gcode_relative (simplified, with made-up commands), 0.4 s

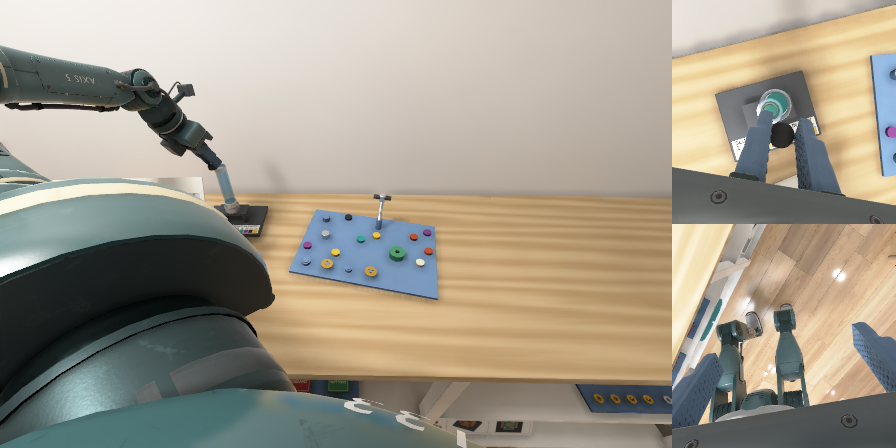R 371 -188 396, 0 0 -100, 0 -100 0, 110. L 289 706 219, 46 13 -88, 29 -96 1, 20. Base. Head 46 42. Camera 87 60 554, 52 54 -67, 72 -69 0

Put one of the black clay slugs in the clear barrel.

T2 G91 G1 X18.7 Y13.5 Z-10.3 A0.0 B0.0 C0.0 S10.5
